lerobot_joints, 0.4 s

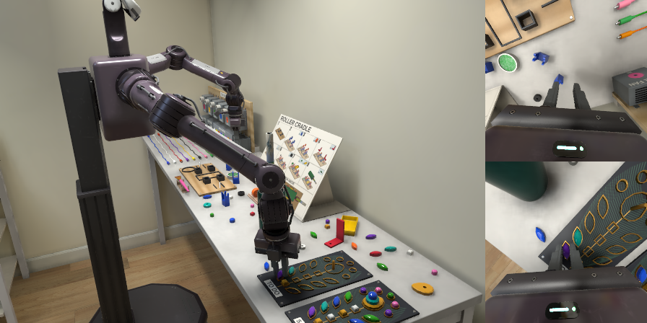R joints 38 86 -76 57 -51 28 20, 314 -673 824, 14 15 -98, 74 -68 1, 13. L joints 102 31 -126 79 -63 15 113, 559 224 917, 0 0 -100, 43 90 0, 28. Torso joints 778. Base. Camera -103 -1484 1460, 35 88 -33, 92 -39 -5
{"right_j1.pos": 38.0, "right_j2.pos": 86.3, "right_j3.pos": -76.1, "right_j4.pos": 56.9, "right_j5.pos": -50.5, "right_j6.pos": 28.3, "right_j7.pos": 20.0, "right_grip.pos": 12, "left_j1.pos": 101.7, "left_j2.pos": 31.1, "left_j3.pos": -125.6, "left_j4.pos": 78.8, "left_j5.pos": -62.6, "left_j6.pos": 15.3, "left_j7.pos": 112.7, "left_grip.pos": 25, "t1.pos": 777.9, "forward.pos": 0.0, "left.pos": 0.0, "turn_left.pos": 0.0}

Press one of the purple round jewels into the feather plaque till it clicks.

{"right_j1.pos": 38.2, "right_j2.pos": 86.2, "right_j3.pos": -76.1, "right_j4.pos": 56.8, "right_j5.pos": -50.9, "right_j6.pos": 28.3, "right_j7.pos": 19.8, "right_grip.pos": 26, "left_j1.pos": 101.7, "left_j2.pos": 31.2, "left_j3.pos": -125.6, "left_j4.pos": 78.8, "left_j5.pos": -62.6, "left_j6.pos": 15.3, "left_j7.pos": 112.7, "left_grip.pos": 25, "t1.pos": 777.9, "forward.pos": -0.1, "left.pos": 0.0, "turn_left.pos": 0.0}
